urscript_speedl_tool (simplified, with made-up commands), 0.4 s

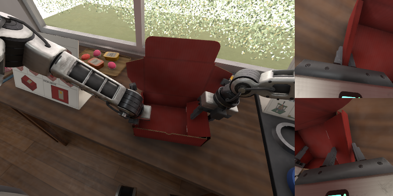R 205 436 272, -26 96 8, 95 27 -15, 49. L -37 482 307, 6 93 36, 99 0 -16, 10. Base. Head 8 50. Camera 501, 0 76 65, 100 0 0

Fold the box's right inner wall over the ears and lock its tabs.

right: speedl(in_tool([-0.003, 0.003, 0.020, -0.34, 0.19, -0.02]), a=5)
right: rq_move(154)
left: speedl(in_tool([0.000, 0.000, 0.000, 0.00, 0.00, 0.00]), a=5)
left: rq_move(236)
set_base([0.000, 0.000, 0.000])
set_head([0.00, 0.00])
